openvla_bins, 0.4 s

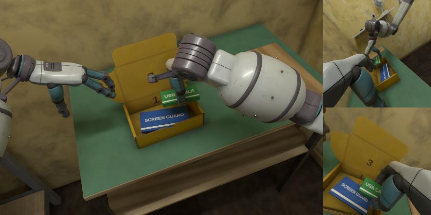R 54 -48 791, 10 64 76, -16 -74 65, 50, tips 21 22 153, 30 92 154, 6 93 154. L -209 -15 702, 27 57 78, -91 42 1, 119, tips 22 14 151, 30 -129 154, 6 -130 154. Base. Camera 710, -10 -63 -77

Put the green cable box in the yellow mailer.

89 148 135 128 132 132 76 128 128 128 128 128 128 128 128 128 128 128 128 128 128 128 255 128 128 128 128 128 128 128 128 128 128 128 128
